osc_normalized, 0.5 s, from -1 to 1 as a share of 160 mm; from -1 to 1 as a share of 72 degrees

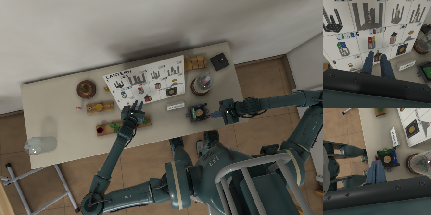R 298 -29 1002, -4 52 -86, 100 5 -1, 1. L 428 333 948, 69 -33 -64, -41 -91 2, 19. Base. Camera 278 237 1922, 11 -2 -99, -17 -99 0

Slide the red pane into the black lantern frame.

[-0.010, 0.188, -0.077, -0.009, -0.010, -0.006, 1.00, 0.000, 0.000, 0.000, 0.000, 0.000, 0.000, 0.65, 0.000, 0.000, 0.000]
